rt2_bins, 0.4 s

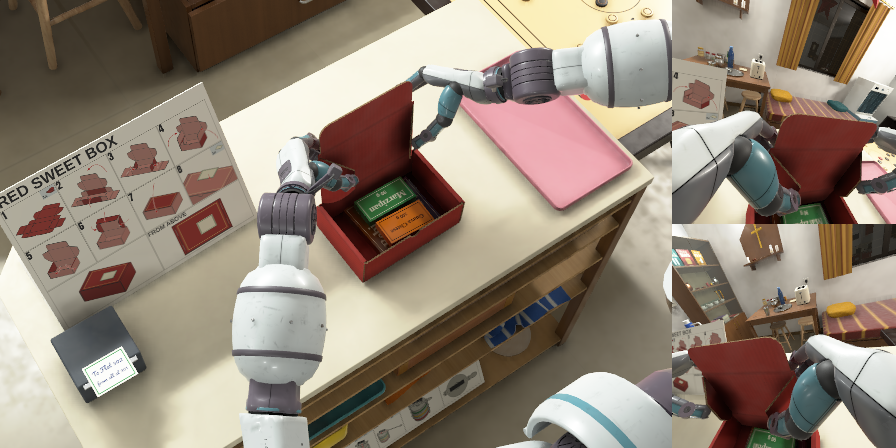R 780 -44 181, -1 73 -68, 100 -1 -3, 53, tips 22 18 153, 30 92 155, 6 92 155. L 776 117 183, 2 -73 -68, -100 -5 3, 55, tips 22 -17 154, 30 -92 154, 6 -92 154. Base. Camera -32 662 1627, 42 -29 -86, -55 -84 1

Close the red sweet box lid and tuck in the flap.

0 127 128 128 128 128 128 148 127 129 128 128 128 128 128 128 128 127 128 128 128 128 128 145 127 127 128 128 128 128 128 128 128 128 128 128
